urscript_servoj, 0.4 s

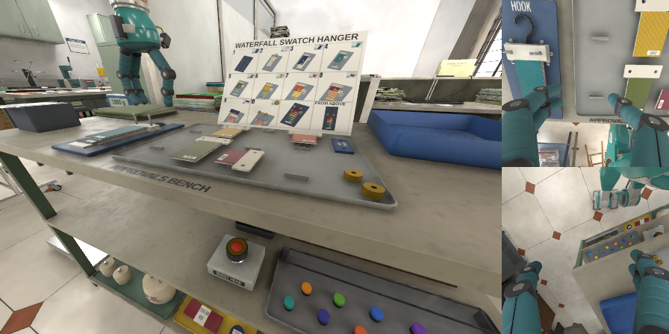R joints 116 94 -38 137 134 -107 -8, 286 -240 256, 0 -1 -100, 0 100 -1, 126, tips 0 -75 146, 12 74 147, -12 74 147. L joints -42 88 73 119 -80 91 -51, 314 494 105, 0 0 -100, 35 -94 -1, 68, tips 0 43 145, 12 -43 147, -12 -42 147. Torso joints 366. Base. Camera 161 61 137, 66 60 -45, 67 -74 0
servoj([2.0251, 1.6343, -0.6713, 2.3929, 2.3425, -1.8745, -0.1377]) # right
rq_move(0) # right
set_thumb([0.000, -0.075, 0.146]) # right
set_index([0.012, 0.074, 0.147]) # right
set_middle([-0.012, 0.074, 0.147]) # right
servoj([-0.7349, 1.5299, 1.2724, 2.0690, -1.4039, 1.5899, -0.8856]) # left
rq_move(118) # left
set_thumb([0.000, 0.043, 0.145]) # left
set_index([0.012, -0.043, 0.147]) # left
set_middle([-0.012, -0.042, 0.147]) # left
set_torso([0.366])
set_base([0.000, 0.000, 0.0000])

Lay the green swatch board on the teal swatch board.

servoj([2.0214, 1.6351, -0.6728, 2.3947, 2.3398, -1.8713, -0.1394]) # right
servoj([-0.7266, 1.7268, 1.2553, 2.2064, -1.3622, 1.4915, -0.5590]) # left
set_torso([0.367])
